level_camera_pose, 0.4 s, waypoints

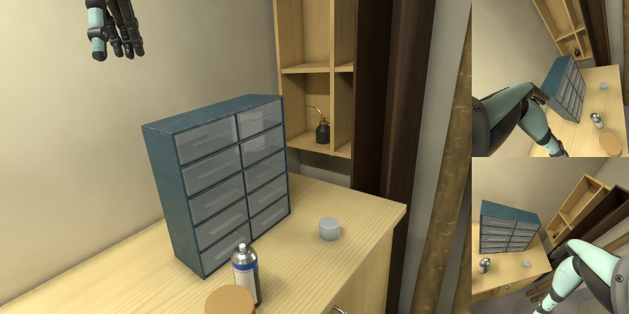R 239 -61 378, 0 100 0, 3 0 100, 96, tips 15 -12 123, 21 106 124, 4 106 125, -13 107 122. L -157 -14 407, 0 100 0, -3 0 -100, 96, tips 15 12 123, 21 -106 124, 4 -106 125, -13 -107 122. Camera 618, -5 37 93, 99 13 0
R560485345500600500503500600096t500500500i500500500m500500500r500500500 L461497352500600500497500400096t500500500i500500500m500500500r500500500

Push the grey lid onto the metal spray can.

R560490347498600501505499600096
